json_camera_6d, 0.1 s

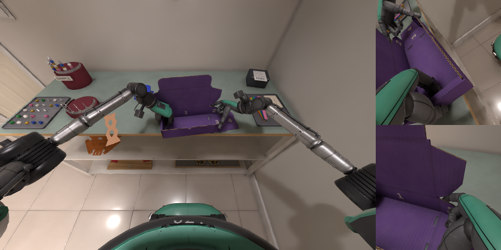R 135 -43 636, -59 60 53, -16 -74 66, 90, tips 15 -26 117, 22 115 119, 6 43 75, -10 40 66, -22 40 58. L -123 -4 637, -17 59 79, -98 -3 -19, 8, tips 16 -34 125, 23 -56 124, 6 -59 123, -10 -42 50, -22 -42 50. Base. Head 0 46. Camera 1303, 0 -61 -79
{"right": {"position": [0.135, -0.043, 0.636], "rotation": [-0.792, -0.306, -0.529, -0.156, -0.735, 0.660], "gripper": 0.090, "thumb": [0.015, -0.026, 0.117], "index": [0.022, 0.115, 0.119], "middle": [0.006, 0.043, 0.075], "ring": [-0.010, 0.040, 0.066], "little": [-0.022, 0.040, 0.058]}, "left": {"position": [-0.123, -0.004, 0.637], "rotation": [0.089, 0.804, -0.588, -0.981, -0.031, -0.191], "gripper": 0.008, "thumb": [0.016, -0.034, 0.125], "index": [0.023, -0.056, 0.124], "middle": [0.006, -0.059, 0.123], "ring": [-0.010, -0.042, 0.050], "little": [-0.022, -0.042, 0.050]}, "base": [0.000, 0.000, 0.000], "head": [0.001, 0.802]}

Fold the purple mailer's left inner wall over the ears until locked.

{"right": {"position": [0.134, -0.044, 0.640], "rotation": [-0.792, -0.308, -0.528, -0.155, -0.734, 0.661], "gripper": 0.088, "thumb": [0.013, -0.029, 0.115], "index": [0.021, 0.113, 0.120], "middle": [0.006, 0.044, 0.075], "ring": [-0.010, 0.041, 0.066], "little": [-0.021, 0.039, 0.059]}, "left": {"position": [-0.127, 0.012, 0.653], "rotation": [0.097, 0.779, -0.619, -0.982, -0.027, -0.187], "gripper": 0.000, "thumb": [0.016, -0.053, 0.120], "index": [0.023, -0.055, 0.124], "middle": [0.006, -0.059, 0.123], "ring": [-0.011, -0.043, 0.056], "little": [-0.022, -0.042, 0.051]}, "base": [0.000, 0.000, 0.000], "head": [0.001, 0.801]}
